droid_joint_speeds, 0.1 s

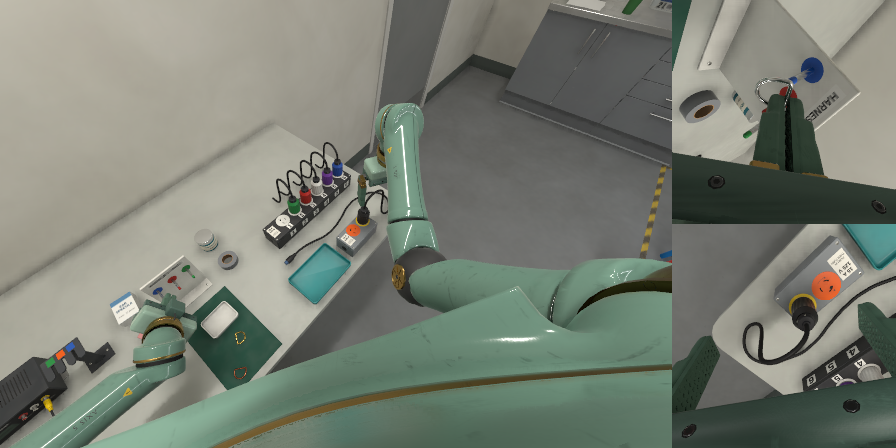R joints 30 -8 17 85 107 144 106, 472 -281 239, 0 0 -100, 0 100 0, 110. L joints 10 43 -60 97 -14 -67 57, 414 293 130, 80 21 -56, 35 60 72, 2. Torso joints 527. Base. Camera 87 -22 773, 53 -18 -83, -32 -95 0

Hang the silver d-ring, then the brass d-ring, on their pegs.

[0.00, 0.00, 0.00, 0.00, 0.00, 0.00, 0.00, 0.00, 0.10, 0.01, 0.01, -0.14, 0.02, 0.16, -0.04, 1.00, 0.000, 0.000, 0.000, 0.00]
